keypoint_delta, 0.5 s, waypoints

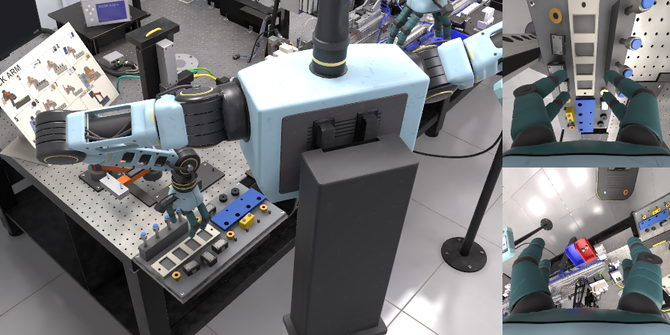R 396 683 1221, 0 100 0, -95 0 -30, 112, tips 19 -66 131, 19 66 131, -19 66 131, -19 -66 131. L -167 1077 998, -2 100 2, -72 -2 69, 52, tips 19 34 131, 19 -34 131, -19 -34 131, -19 34 131. Base. Camera 1180, 0 67 75, 100 0 0

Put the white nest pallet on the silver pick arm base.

R500500501500501500500501500 L503587491488496511495504506t500500500i500500500m500500500r500500500 B500500500
